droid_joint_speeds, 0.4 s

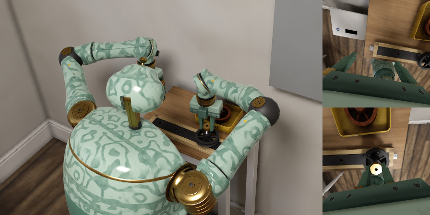R joints 122 7 -104 94 -99 92 -145, 467 27 102, -1 0 -100, 35 -94 0, 29. L joints 121 65 -92 121 144 -120 106, 435 286 153, -1 0 -100, 13 -99 0, 110. Torso joints 216. Base. Camera -486 -813 1294, 50 57 -65, 69 -71 -9

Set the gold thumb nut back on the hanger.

[-0.02, 0.00, -0.01, 0.01, -0.01, -0.02, 0.02, 0.83, 0.00, 0.00, 0.00, 0.00, 0.00, 0.00, 0.00, 0.00, 0.000, 0.000, 0.000, 0.000]
